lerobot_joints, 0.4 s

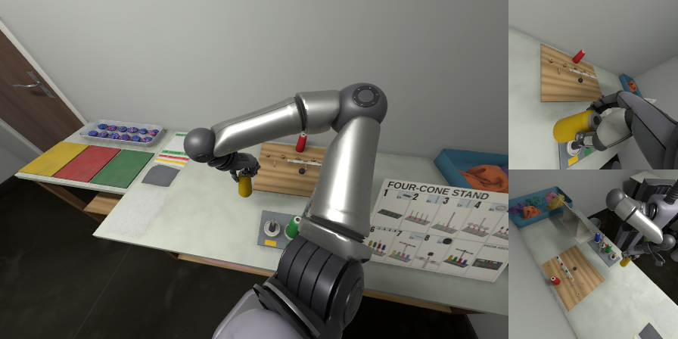R joints 151 56 36 128 100 109 -22, 356 -269 255, 2 -1 -100, -26 -97 0, 33, tips 13 15 104, 20 61 105, 6 61 105, -9 36 47. Torso joints 766. Base. Head -45 49. Camera 105 -57 656, 46 -47 -75, -71 -70 0
{"j1.pos": 151.2, "j2.pos": 55.8, "j3.pos": 36.2, "j4.pos": 127.6, "j5.pos": 100.4, "j6.pos": 108.6, "j7.pos": -22.4, "grip.pos": 42, "thumb_x.pos": 12.5, "thumb_y.pos": 14.9, "thumb_z.pos": 104.3, "index_x.pos": 19.6, "index_y.pos": 60.7, "index_z.pos": 105.2, "middle_x.pos": 5.8, "middle_y.pos": 61.3, "middle_z.pos": 105.2, "ring_x.pos": -9.0, "ring_y.pos": 35.9, "ring_z.pos": 46.6, "t1.pos": 765.9, "forward.pos": 0.0, "left.pos": 0.0, "turn_left.pos": 0.0, "pan.pos": -45.3, "tilt.pos": 48.7}

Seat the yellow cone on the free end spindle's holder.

{"j1.pos": 147.2, "j2.pos": 47.0, "j3.pos": 40.1, "j4.pos": 132.3, "j5.pos": 109.2, "j6.pos": 102.6, "j7.pos": -11.0, "grip.pos": 24, "thumb_x.pos": 13.4, "thumb_y.pos": 26.4, "thumb_z.pos": 102.3, "index_x.pos": 18.9, "index_y.pos": 54.9, "index_z.pos": 104.1, "middle_x.pos": 5.5, "middle_y.pos": 56.1, "middle_z.pos": 104.1, "ring_x.pos": -8.5, "ring_y.pos": 35.6, "ring_z.pos": 46.9, "t1.pos": 766.8, "forward.pos": -0.1, "left.pos": -0.1, "turn_left.pos": 0.0, "pan.pos": -45.3, "tilt.pos": 48.6}
